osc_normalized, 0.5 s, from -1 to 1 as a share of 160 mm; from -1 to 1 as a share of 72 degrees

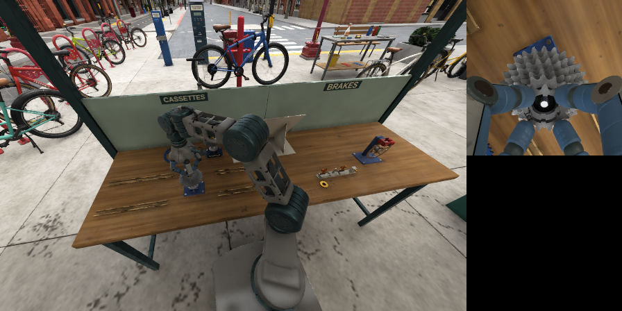R 517 253 162, 0 -1 -100, -29 96 -1, 34, tips 0 -26 157, 27 0 158, 0 27 158, -28 0 157. Base. Head -12 45. Camera 20 147 719, 69 -15 -71, -21 -98 0

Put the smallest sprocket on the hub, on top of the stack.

[0.002, 0.001, -0.014, 0.000, 0.000, 0.000, 0.77, 0.000, -0.009, 0.004, 0.006, 0.000, -0.003, 0.000, 0.006, 0.003, -0.006, 0.000, 0.003, 0.000, 0.000, 0.000, 0.000, 0.000]
